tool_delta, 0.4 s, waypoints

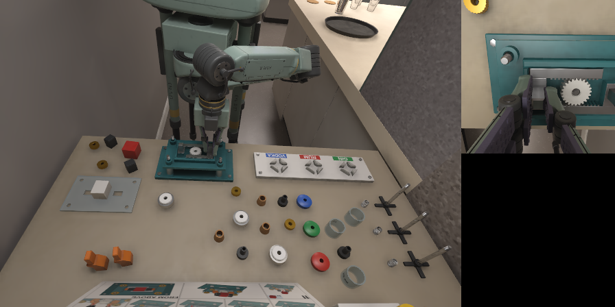R -14 482 473, 0 100 0, -100 0 -3, 12. Base. Camera 571, 7 73 68, 100 -9 0

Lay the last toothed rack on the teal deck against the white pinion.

R500500500500499500515 B500500500
